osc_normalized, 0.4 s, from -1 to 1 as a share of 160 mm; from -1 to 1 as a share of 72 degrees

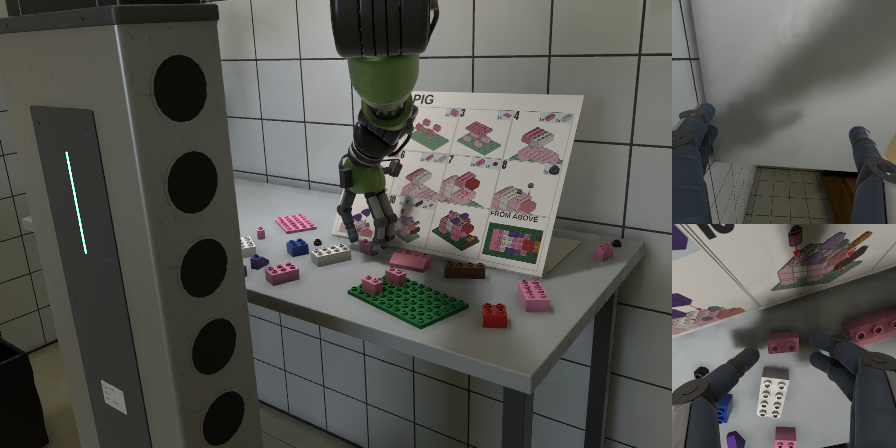R 339 3 770, 0 -2 -100, -21 -98 2, 49, tips 0 -33 146, 12 33 147, -12 33 147. L 443 594 942, 0 0 -100, -100 0 0, 126, tips 0 75 145, 12 -74 147, -12 -74 147. Base. Camera -496 -613 1138, 74 60 -31, 62 -78 -6

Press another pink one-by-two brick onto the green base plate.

[0.001, -0.002, -0.032, 0.000, 0.000, 0.000, 0.46, 0.000, 0.037, 0.000, 0.000, -0.035, 0.001, 0.000, -0.044, 0.000, 0.000, 0.000, 0.000, 0.000, 0.000, 0.000, -1.00, 0.000, 0.000, 0.000, 0.000, 0.000, 0.000, 0.000, 0.000, 0.000, 0.000, 0.000, 0.000]
